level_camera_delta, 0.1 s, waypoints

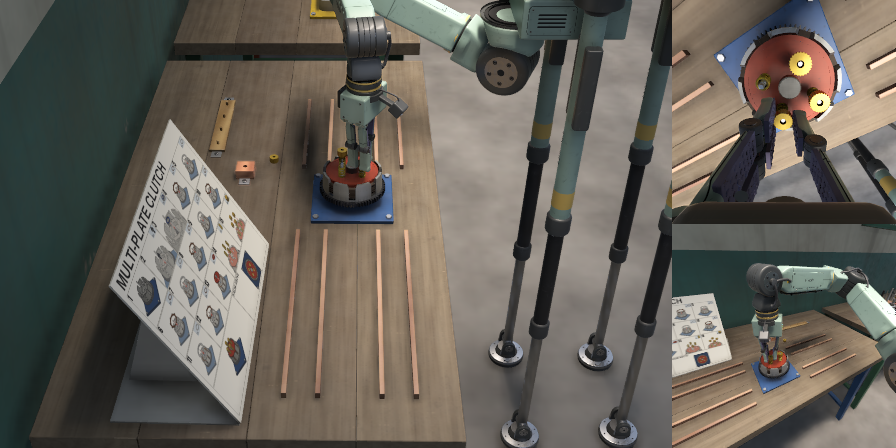R 41 938 1454, 0 100 1, 52 0 85, 17. Base. Camera 1052, -1 60 80, 100 1 0

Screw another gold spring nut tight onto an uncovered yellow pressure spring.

R500501498500588500491 B501500500
